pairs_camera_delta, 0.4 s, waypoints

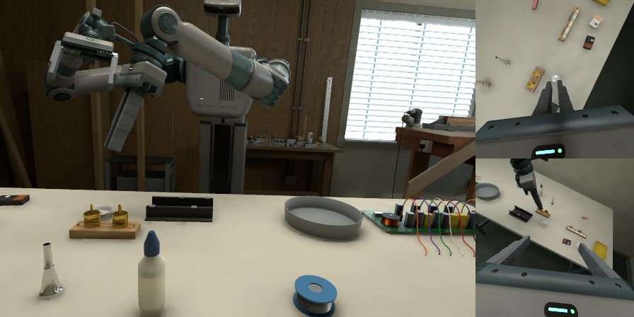R -422 -216 755, 16 81 -56, -91 -9 -40, 128. L -249 -30 561, -35 93 -5, -63 -20 75, 15. Camera 248, 6 -98 -21

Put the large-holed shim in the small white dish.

done
